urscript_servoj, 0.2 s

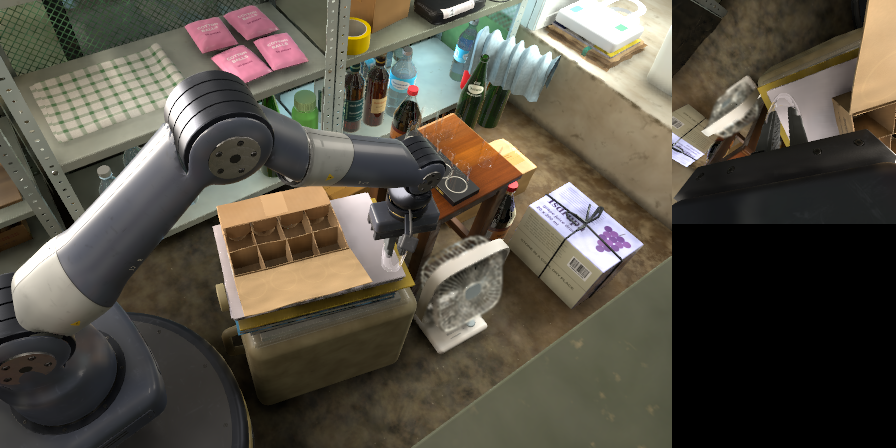R joints 14 57 60 0 63 -77, 616 -140 507, -1 0 -100, -89 46 1, 15. Torso joints 132. Base. Camera 149 -454 1298, 42 43 -80, 75 -65 5
servoj([0.2481, 0.9941, 1.0496, 0.0012, 1.1030, -1.3427])
rq_move(221)
set_torso([0.132])
set_base([0.000, 0.000, 0.0000])

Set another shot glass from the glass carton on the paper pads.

servoj([0.2477, 0.9997, 1.0482, 0.0013, 1.0985, -1.3422])
rq_move(214)
set_base([0.000, 0.000, -0.0002])
